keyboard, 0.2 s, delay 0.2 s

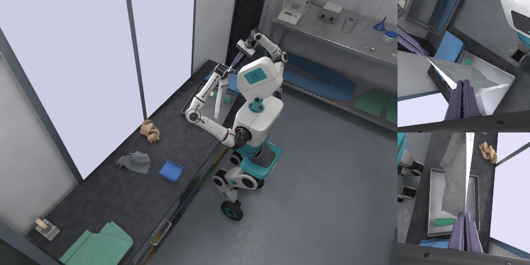R 313 1223 1606, -46 88 -11, -79 -35 50, 2. L 233 1203 1402, 20 79 58, 25 53 -81, 3. Base. Camera 1639, 4 78 62, 100 -6 0

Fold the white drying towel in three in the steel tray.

R> a2 f1 x2 L> a1 f2 s1 e4 j3 x3
